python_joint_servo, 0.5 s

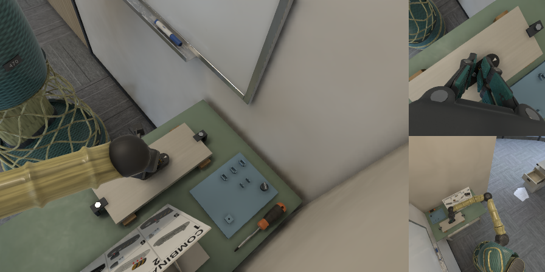R joints 112 36 67 99 125 64 -57, 736 -35 867, -12 36 -93, 95 32 1, 14. Torso joints 479. Base. Camera 971 -269 1595, -17 46 -87, 87 49 10
arm.servo_j([1.947, 0.627, 1.165, 1.736, 2.174, 1.117, -0.993])
arm.gripper.move(0.014)
torso.move(0.479)
base.move(0.000, 0.000, 0.000)

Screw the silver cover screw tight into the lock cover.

arm.servo_j([1.935, 0.610, 1.172, 1.707, 2.204, 1.168, -1.130])
arm.gripper.move(0.000)
base.move(0.000, 0.000, -0.001)
